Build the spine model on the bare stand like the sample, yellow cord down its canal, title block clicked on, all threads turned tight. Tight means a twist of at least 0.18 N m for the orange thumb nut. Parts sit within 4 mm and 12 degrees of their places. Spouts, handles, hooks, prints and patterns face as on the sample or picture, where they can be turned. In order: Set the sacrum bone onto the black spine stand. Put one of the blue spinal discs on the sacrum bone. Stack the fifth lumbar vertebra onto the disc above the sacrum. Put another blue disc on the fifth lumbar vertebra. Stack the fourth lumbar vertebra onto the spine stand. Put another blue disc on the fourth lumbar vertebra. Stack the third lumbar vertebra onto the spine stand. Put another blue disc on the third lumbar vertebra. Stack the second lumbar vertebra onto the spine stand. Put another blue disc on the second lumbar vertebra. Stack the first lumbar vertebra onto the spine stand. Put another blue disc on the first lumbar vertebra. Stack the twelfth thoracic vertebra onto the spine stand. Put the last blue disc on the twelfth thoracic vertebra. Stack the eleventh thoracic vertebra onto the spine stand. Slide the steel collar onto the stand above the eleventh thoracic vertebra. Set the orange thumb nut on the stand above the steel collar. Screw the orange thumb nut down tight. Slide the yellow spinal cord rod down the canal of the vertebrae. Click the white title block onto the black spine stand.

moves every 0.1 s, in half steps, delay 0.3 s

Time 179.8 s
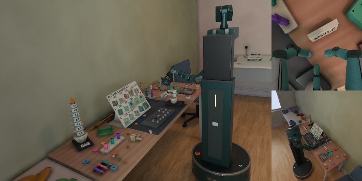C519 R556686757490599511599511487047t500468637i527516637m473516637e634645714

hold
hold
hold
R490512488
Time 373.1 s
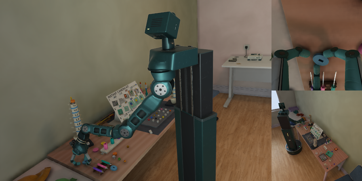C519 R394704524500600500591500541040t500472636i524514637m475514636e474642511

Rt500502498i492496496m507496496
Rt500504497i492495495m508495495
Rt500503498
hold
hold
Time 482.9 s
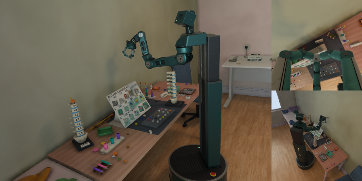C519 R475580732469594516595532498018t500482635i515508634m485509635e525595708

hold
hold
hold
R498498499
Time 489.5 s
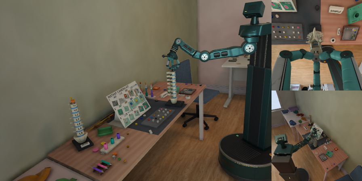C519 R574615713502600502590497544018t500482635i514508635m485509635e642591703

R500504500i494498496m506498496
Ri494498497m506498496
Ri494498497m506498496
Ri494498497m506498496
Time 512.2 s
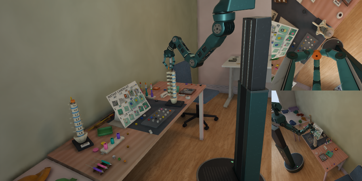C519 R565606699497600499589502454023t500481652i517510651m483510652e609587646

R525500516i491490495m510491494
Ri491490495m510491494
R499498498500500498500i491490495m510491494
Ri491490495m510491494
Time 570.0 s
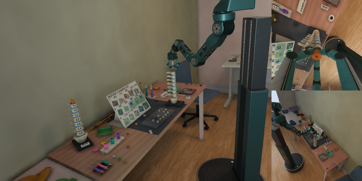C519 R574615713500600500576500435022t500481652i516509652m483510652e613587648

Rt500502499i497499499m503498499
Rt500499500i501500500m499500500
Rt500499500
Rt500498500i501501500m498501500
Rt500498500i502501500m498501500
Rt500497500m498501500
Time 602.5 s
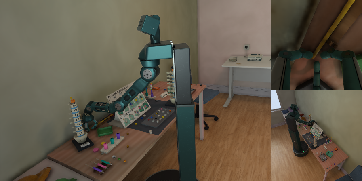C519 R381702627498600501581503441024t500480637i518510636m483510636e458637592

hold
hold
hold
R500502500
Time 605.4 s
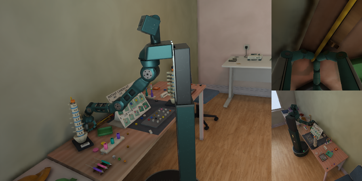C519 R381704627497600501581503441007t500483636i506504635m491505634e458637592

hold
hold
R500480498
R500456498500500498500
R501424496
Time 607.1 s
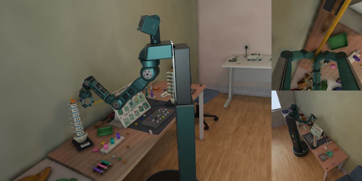C519 R386646623488599502577510437005t500483636i506503635m492505634e455633593

R510386494498506510500
R512386501498508510500
R513390513498510510500
R521410546495514511500
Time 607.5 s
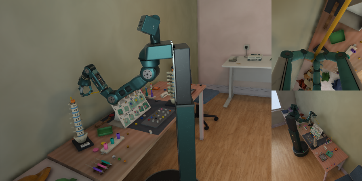C519 R387622622480598501574516435005t500483636i506503635m492505634e448624595

R530436578493520511500
R539460599490522508500
R546470605490522508500
R551474604492522508500
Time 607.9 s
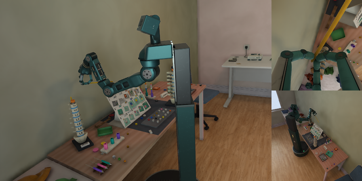C519 R390603625474596502568520430005t500483636i506503635m492505634e443610601

R556474599492524508500
R561474595492524508500
R565474592492524508500
R570474591494524509500
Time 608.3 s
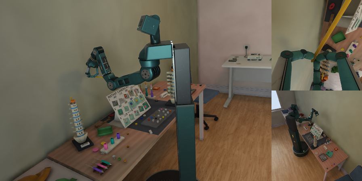C519 R400595649467594500553518417005t500483636i506503635m492505634e449604616

R573474586493522511500
R576472582493522511500
R581472579494522509500
R584472574494524509500
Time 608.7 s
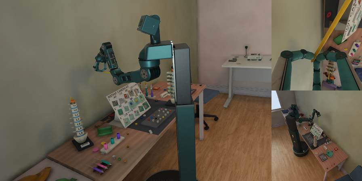C519 R414589668461592501537516408005t500483636i506503635m492505634e459600630

R589472571495524511500
R592472566495522511500
R595472562495522511500
R596470556496522509500
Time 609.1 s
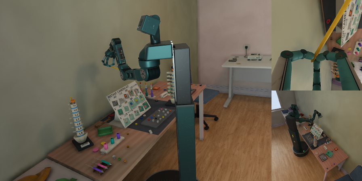C519 R431583684454589503520513403005t500483636i506503635m492505634e472596641

R599470553496522509500
R602470547495522511500
R603470541495522511500
R605470536497522512500
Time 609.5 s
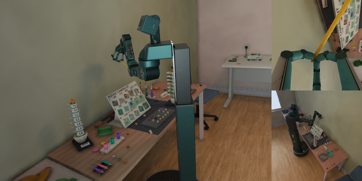C519 R450578697448585508504511401005t500483636i506503635m492505634e487592649

R608468532498522510500
R608470528497522512500
R610468522497522512500
R611470517497522512500
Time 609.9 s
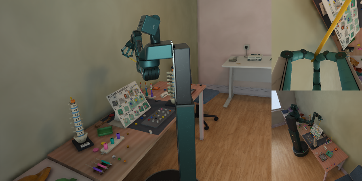C519 R472571706443581514487508401005t500483636i506503635m492505634e503587654

R610468512498522510500
R611468506500522510500
R608468502500520510500
R601470498500520510500
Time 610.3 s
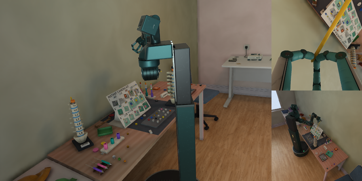C519 R495565710439576522471504404005t500483636i506503635m492505634e520583655

R583476494500516510500
R548486494499510506500
R517496498
hold
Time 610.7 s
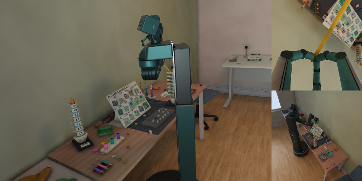C519 R514559711437572529459501409005t500483636i506503635m492505634e537578653

hold
hold
B500500499
B497500491
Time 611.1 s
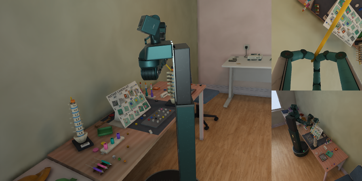C519 R520557711437571532455500411005t500483636i506503635m492505634e541577652

B493500476
R502498500 B489500457
R510498500 B485501440
B482501429
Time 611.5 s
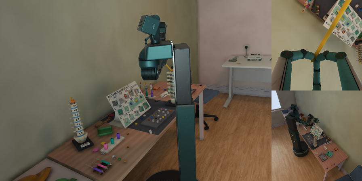C519 R522557711437571532454500411005t500483636i506503635m492505634e542577652

B481502422
B481502420
R498500498 B482502426
B484501437
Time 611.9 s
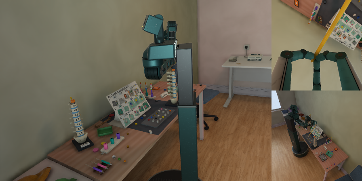C519 R551557710443571541441499419005t500483636i506503635m492505634e559577649

B487501450
B492501468
R494500501
R490500502
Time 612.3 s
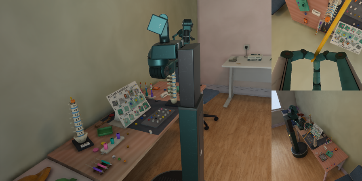C519 R585557703452571551427499432005t500483636i506503635m492505634e581577642

hold
hold
hold
hold
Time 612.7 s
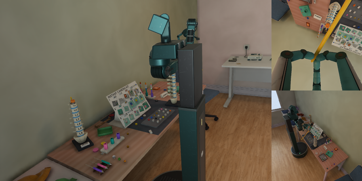C519 R591557701454571554424500435005t500483636i506503635m492505634e588577639

R502498500
hold
hold
hold
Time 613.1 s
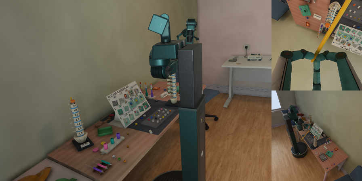C519 R591557701454571553424499435005t500483636i506503635m492505634e587577639

R485474509510500508500 B500500500
R471450517522500519500
R461440521526500524500
R461446521526500524500
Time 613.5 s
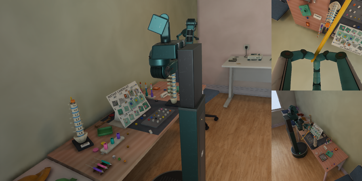C519 R590557701453570554424499435005t500483636i506503635m492505634e587577639

R461452523528500522500
R462460525528500522500
R464470525526500524500
R463476523526500524500
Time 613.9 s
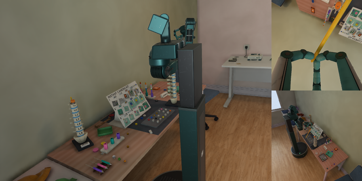C519 R582545706444551565424499435005t500483636i506503635m492505634e587576639

R463484523526500522500
R465490520524500520500
R469496518522500519500
R471500517522500519500
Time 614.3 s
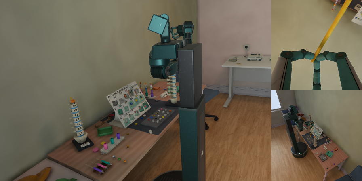C519 R574538712437528573424500435005t500483636i506503635m492505634e585583641

R472504517519500517500
R476506514517500513500
R485502509510500508500
hold
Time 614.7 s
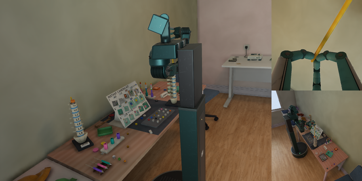C519 R568536716435508576424500435005t500483636i506503635m492505634e580593642

hold
hold
E494498
E477492
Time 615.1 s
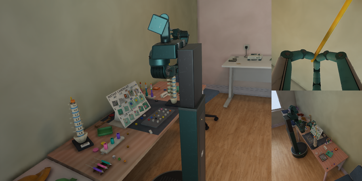C519 R565537717435500576424500435005t500483636i506503635m492505634e577599643

E451483
E420473
E390463
E365454
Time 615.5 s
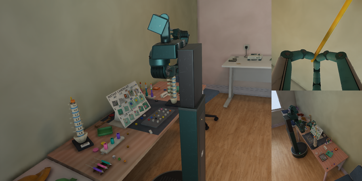C519 R565537717435500576424500435005t500483636i506503635m492505634e577599643

E346447
E334443
R499500499 E329441
E333443
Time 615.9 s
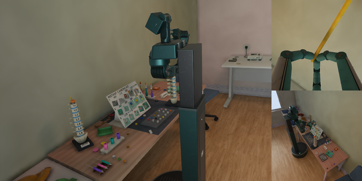C519 R565537717435500576424500435005t500483636i506503635m492505634e577599643

E345447
R500500500 E364453
E388462
E419472
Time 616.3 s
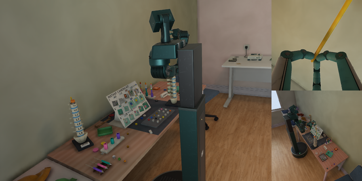C519 R565537717435500576424500435005t500483636i506503635m492505634e577599643

E451483
hold
hold
hold
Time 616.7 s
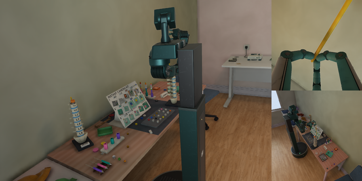C519 R565537717435500576424500435005t500483636i506503635m492505634e577599643

hold
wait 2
R500524500496500499500
R500546500491500499500
R501550502
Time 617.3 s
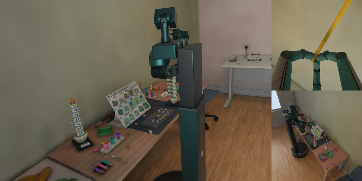C519 R565537717435500576424500435005t500483636i506503635m492505634e577599643

R498538501497500499500t500511494m509495492
R498530501
R499526498
R499526498
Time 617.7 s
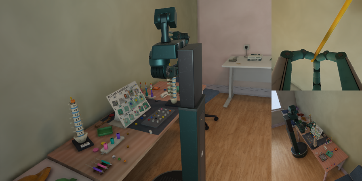C519 R565544717435504576424497435005t500483636i506503635m492505634e577603642

R500526500
R500526500
R500522500
R500514500
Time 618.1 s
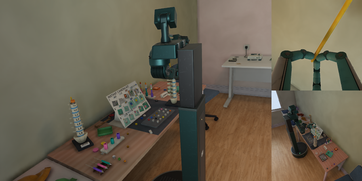C519 R565550717435504576424498435005t500483636i506503635m492505634e576608640

hold
hold
hold
R499522498
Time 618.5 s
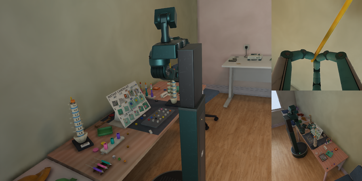C519 R565554717435504576424498435005t500483636i506503635m492505634e575612639

R499548498
R500562500
R500560500
R500560500
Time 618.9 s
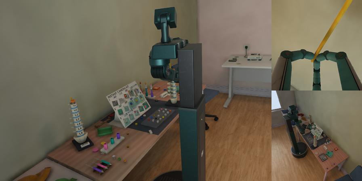C519 R565556717435504576424498435005t500483636i506503635m492505634e574613639

R500560500
R500560500
R500560500
R500560500
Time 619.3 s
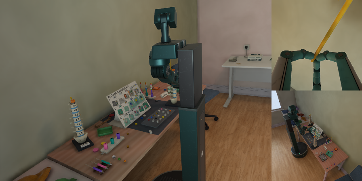C519 R565570717435504576424498435005t500483636i506503635m492505634e572623634

R500560500
R499558498
R499558498
R500560500
